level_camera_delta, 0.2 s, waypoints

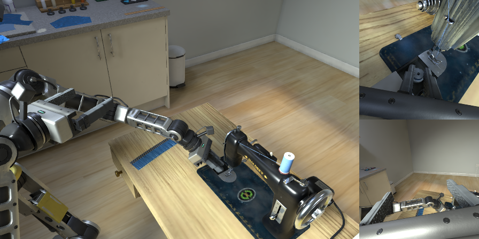R -199 342 493, 52 7 85, 85 -12 -51, 110. L 148 768 677, 73 64 -23, -30 0 -96, 19. Camera 1537, 0 63 78, 100 0 0

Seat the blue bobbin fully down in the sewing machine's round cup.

R500500500 L500502500500500500494
